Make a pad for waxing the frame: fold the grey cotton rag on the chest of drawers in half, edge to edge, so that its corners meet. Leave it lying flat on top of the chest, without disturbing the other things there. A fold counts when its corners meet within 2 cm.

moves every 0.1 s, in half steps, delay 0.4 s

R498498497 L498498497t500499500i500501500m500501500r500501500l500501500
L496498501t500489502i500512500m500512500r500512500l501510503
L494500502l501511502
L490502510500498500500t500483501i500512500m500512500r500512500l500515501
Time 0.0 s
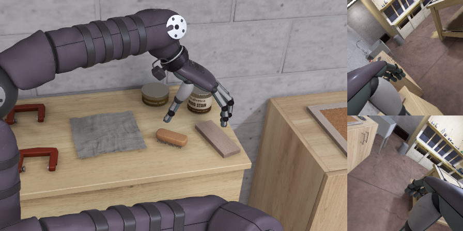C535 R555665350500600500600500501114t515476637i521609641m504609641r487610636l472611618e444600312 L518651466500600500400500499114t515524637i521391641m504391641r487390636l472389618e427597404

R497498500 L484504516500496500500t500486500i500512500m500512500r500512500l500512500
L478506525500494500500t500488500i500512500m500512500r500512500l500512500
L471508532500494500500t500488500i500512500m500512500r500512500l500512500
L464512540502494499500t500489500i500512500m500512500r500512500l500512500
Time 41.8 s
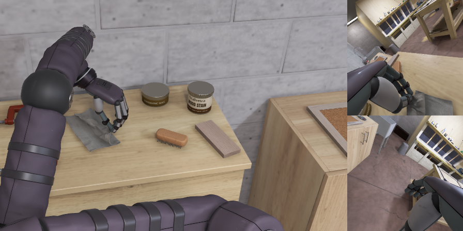C535 R555665350500600500600500501114t515476637i521609641m504609641r487610636l472611618e444600312 L461693510513599497403514518000t514462640i521453642m504458641r487457636l473455621e442618435

L493494493500486493500
L490492490499480488500
L486492488500472483500
L485490486501466480500
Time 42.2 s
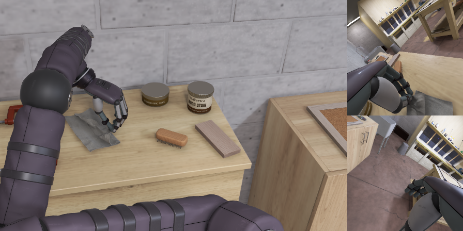C535 R555665350500600500600500502114t515476637i521609641m504609641r487610636l472611618e444600312 L461693510514599498402514516000t514462640i521453642m504458641r487457636l473455621e441617434

L482490485501464480500
L481492484501462480500
L481494484502464479500
L482494481504464478500t503484494
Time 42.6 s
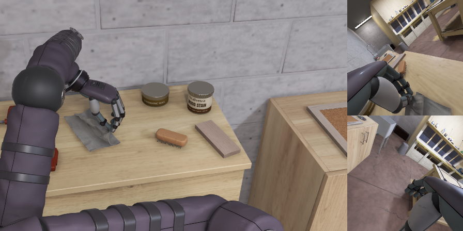C535 R555665350500600500600500501114t515476637i521609641m504609641r487610636l472611618e444600312 L459692509523597500403523501000t514462640i521453642m504458641r487457636l473455621e438613430

L482496481505464479500
L483498480507464478500
L482502478507464478500
L482504478509464479500
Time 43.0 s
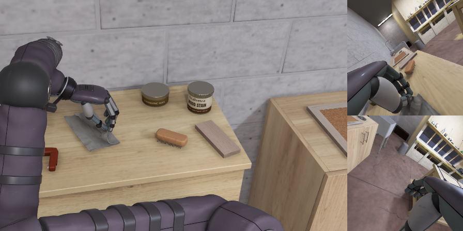C535 R555665350500600500600500501114t515476637i521609641m504609641r487610636l472611618e444600312 L457691506535593508409535480000t514461639i521453642m504457641r487457636l473455621e434607423

L481506477511464480500
L481510477512466479500
L482516474512466479500
L483522475513466481500
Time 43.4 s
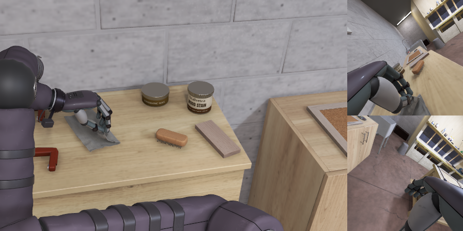C535 R555665350500600500600500501114t515476637i521609641m504609641r487610636l472611618e444600312 L455691504543588521421548462000t514461639i521453642m504457641r487457636l473455621e430603416

L481524477511468485500
L483522480511472488500
L489516484507480493500
L494512487507488495500
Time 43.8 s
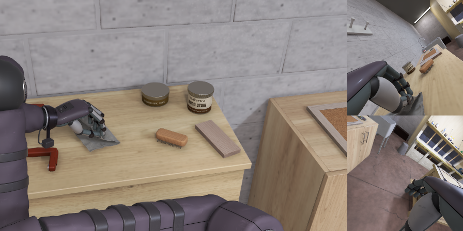C535 R555665350500600500600500501114t515476637i521609641m504609641r487610636l472611618e444600312 L452693501547580537437560451000t514461639i521453642m504457641r487457636l473455621e427601412

L495504493503494498500
hold
hold
hold
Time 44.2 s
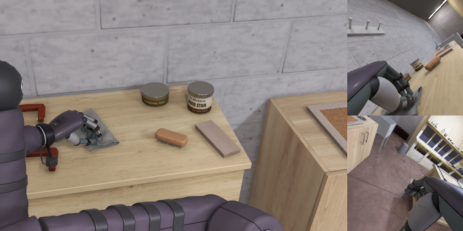C535 R555665350500600500600500501114t515476637i521609641m504609641r487610636l472611618e444600312 L450697498546575548448566446000t514461639i521453642m504457641r487457636l473455621e427600412

hold
L499500498
hold
L498502497
L498504497
hold
L499504498i499511495
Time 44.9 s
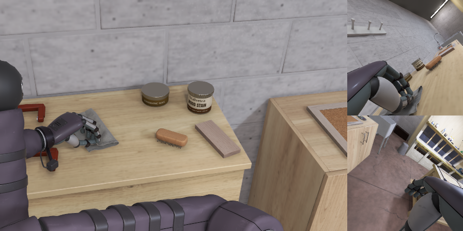C535 R555665350500600500600500501114t515476637i521609641m504609641r487610636l472611618e444600312 L449697498546574549449567446000t514461639i521453642m504457641r487457636l473455621e427601412

Lt502492497i499505497m501499498r500495500l499495501
Lt502506500i500494499m500486502r500491499l500490500
Lt501516500i499486499m500483500r500486500l500480500
Lt502519501i500485500r501491499l500485500
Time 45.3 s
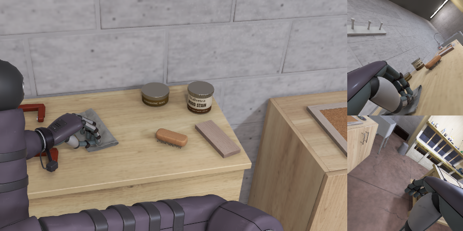C535 R555665350500600500600500501114t515476637i521609641m504609641r487610636l472611618e444600312 L449698498546574549449567446000t514461639i521453642m504457641r487457636l473455621e427601413

Lm500492498r500489500l500490500
Lt500505500i500496500m500496499r500492500
hold
hold
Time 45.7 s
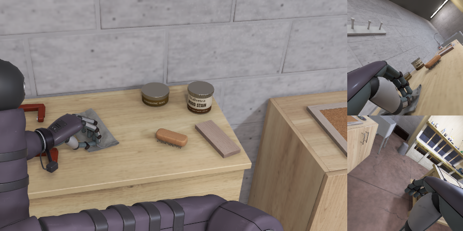C535 R555665350500600500600500501114t515476637i521609641m504609641r487610636l472611618e444600312 L449698498546574549449567446012t515470639i521444640m504443641r487446636l472440621e427601413

hold
hold
L499496498498500501500t500502500i500499500m500498500r500498500l500498500
L499496498496502505500
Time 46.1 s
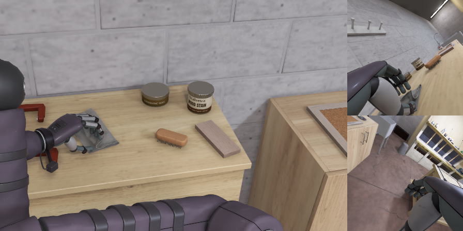C535 R555665350500600500600500501114t515476637i521609641m504609641r487610636l472611618e444600312 L449698498546574549449567446027t515479639i521437641m504437640r488437636l472435621e427601413

L501494502491504509500t500501500i500499500
L502492503486506512500
L503488505481508518500
L505488507477510523500
L505486511475512527500
L505488511475512530500
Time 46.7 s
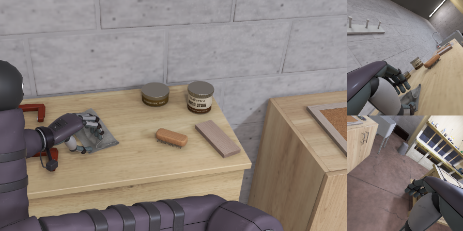C535 R555665350500600500600500501114t515476637i521609641m504609641r487610636l472611618e444600312 L449698498544577546446563444030t515481639i521436641m504436640r488435636l472433621e427600411

L506488513474512533500
L508490514474512533500
L509494516474510533500
L509498516475510534500
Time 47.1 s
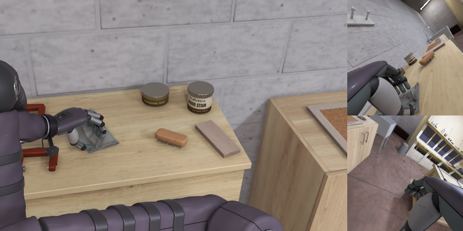C535 R555665350500600500600500501114t515476637i521609641m504609641r487610636l472611618e444600312 L450697499535588531435547441030t515480639i521436641m504436640r488435636l472433621e426598407

L509502513477510533500
L508506511478508535500
L507508510478508535500
L503510505478506535500
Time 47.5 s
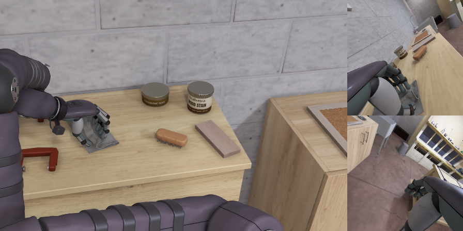C535 R555665350500600500600500501114t515476637i521609641m504609641r487610636l472611618e444600312 L450697501518597514423523440030t515480639i521436641m504435640r488435636l472433621e428598407

L489506495481504528500
L475502481486502522500
L460498472
L457496467
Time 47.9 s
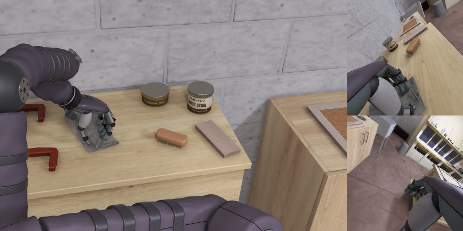C535 R555665350500600500600500501114t515476637i521609641m504609641r487610636l472611618e444600312 L451698502498600499418498443030t515480639i521436641m504435640r488435636l472433621e431600412

L462504470
L471510476
L483514483
L490510490
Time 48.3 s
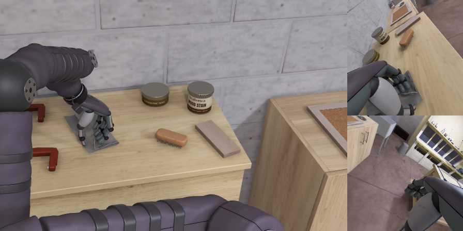C535 R555665350500600500600500501114t515476637i521609641m504609641r487610636l472611618e444600312 L446699499486599491418483445030t515480639i521436641m504435640r488435636l472433621e431600410

L495498493
L498484497
L498466504498500501500i500499500
L499450516
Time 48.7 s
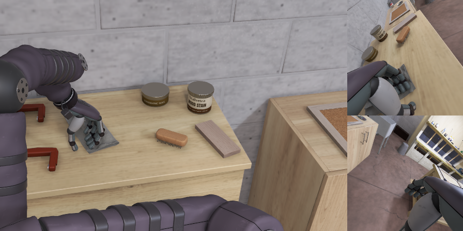C535 R555665350500600500600500501114t515476637i521609641m504609641r487610636l472611618e444600312 L441701495486599491418483445030t515480639i521436641m504436640r488435636l472433621e429599409

L499448530
L498456543
L499470540
L499482530
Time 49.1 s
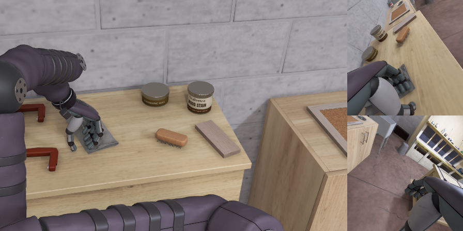C535 R555665350500600500600500502114t515476637i521609641m504609641r487610636l472611618e444600312 L441697496486598491418483445030t515480639i521436640m504436640r488435636l472433621e429599408

L499490516
hold
hold
hold
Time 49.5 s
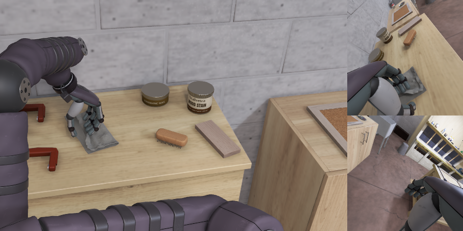C535 R555665350500600500600500501114t515476637i521609641m504609641r487610636l472611618e444600312 L441691503485598490418482445030t515480639i521435640m504436640r488435636l472433621e431600412

L498500504
L496500515
L494502533
L494502553
L491506575
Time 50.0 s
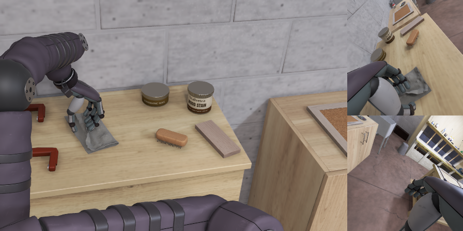C535 R555665350500600500600500501114t515476637i521609641m504609641r487610636l472611618e444600312 L441690504485598490418482445030t515480639i521435640m504436640r488435636l472433621e431601413

L489508588
L489512596
L489516596
L489526578
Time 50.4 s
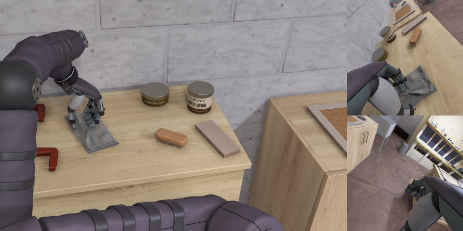C535 R555665350500600500600500501114t515476637i521609641m504609641r487610636l472611618e444600312 L440690511485598490418482445030t515480639i521435640m504436640r488435636l472433621e435606421

L490536556
L491536529
L492526510
L493514500
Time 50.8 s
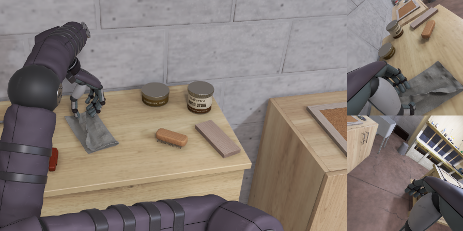C535 R555665350500600500600500501114t515476637i521609641m504609641r487610636l472611618e444600312 L438693528485598490418482445030t515480639i521435640m504436640r488435636l472433621e438619436

L491506494
L482502488
L473500482
L464496476
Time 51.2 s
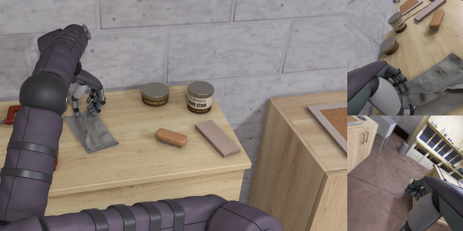C535 R555665350500600500600500502114t515476637i521609641m504609641r487610636l472611618e444600312 L437699534485598490418482445030t515480639i521435640m504436640r488435636l472433621e438623441

L457490474
L453488472
L453492472
L459502477
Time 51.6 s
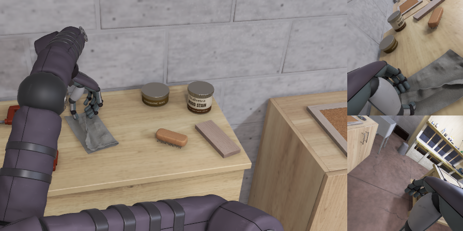C535 R555665350500600500600500501114t515476637i521609641m504609641r487610636l472611618e444600312 L434700532485598490418482445030t515480639i521435640m504436640r488435636l472433621e437621439

L467510481
L479514488
L487508492
L492498496
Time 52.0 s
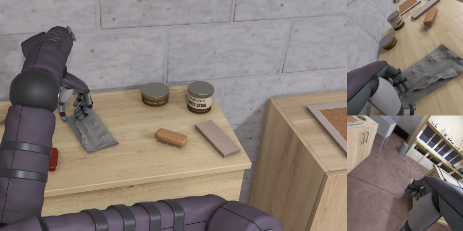C535 R555665350500600500600500501114t515476637i521609641m504609641r487610636l472611618e444600312 L426699527485598490418483445030t515480639i521435640m504436640r488435636l472433621e434618437

L497484495
L503466493
L510450490
L520446483
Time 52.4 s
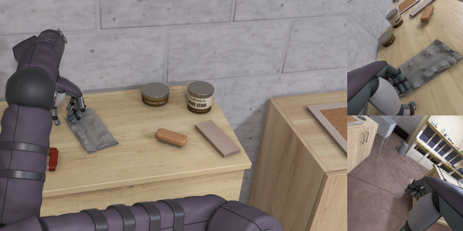C535 R555665350500600500600500501114t515476637i521609641m504609641r487610636l472611618e444600312 L422701525486598490418483445030t515480639i521436640m504436640r488435636l472433621e433618436

L527452476
L529466475
L521478481
L512490489
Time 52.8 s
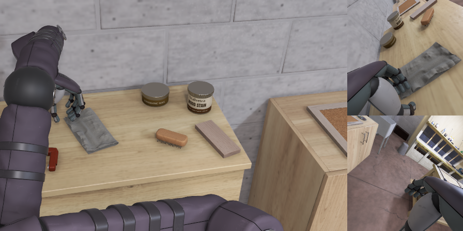C535 R555665350500600500600500501114t515476637i521609641m504609641r487610636l472611618e444600312 L423695525485598490418482445030t515480639i521435640m504436640r488435636l472433621e434615434

L504494495
hold
hold
L500488493502502499500t500507500i500494500m500494500r500494500l500493500
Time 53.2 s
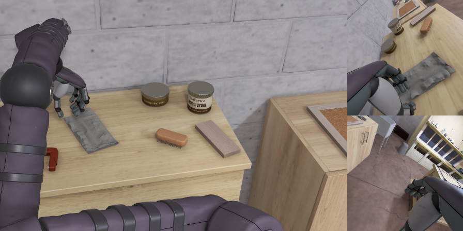C535 R555665350500600500600500501114t515476637i521609641m504609641r487610636l472611618e444600312 L428689521485598490418482445030t515480639i521435640m504436640r488435636l472433621e434612429

L500476486502504496500t500517500i500483500m500483500r500487500l501487500
L499452471504506492500r500486500l500487500
L501432456508508490500r500489500l500489500
L502418437508512487500
L508414424508514484500
